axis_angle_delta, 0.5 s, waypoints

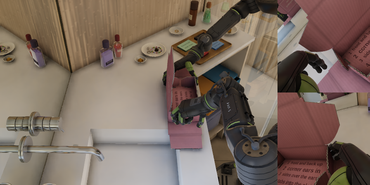R 450 -138 884, -10 82 -57, 99 11 -2, 96, tips 13 -18 119, 22 118 116, 5 116 121, -12 110 119, -28 107 100. L 408 122 930, 0 0 -100, -99 11 0, 60, tips 15 -10 124, 24 -84 126, 6 -84 125, -10 -40 66, -21 -39 60. Base. Camera 456 831 1715, 13 -72 -68, -98 -18 0

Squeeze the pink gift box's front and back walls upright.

right position: 0.0 0.1 -0.1; rotation: 0.18 0.88 0.43 0.4; thumb: -0.1 0.9 0.3; index: 0.0 -0.4 0.2; middle: -0.1 -1.1 0.3; ring: 0.0 -0.2 0.1; little: 0.0 -0.4 0.3
left position: -0.3 2.5 -6.1; rotation: -0.01 0.01 1.00 6.5; gripper: 5.7; thumb: 0.0 -0.1 0.0; index: 0.0 0.1 0.0; middle: 0.0 0.1 0.0; ring: 0.0 0.0 0.0; little: 0.0 0.0 0.0
base: 0.0 0.0 0.0
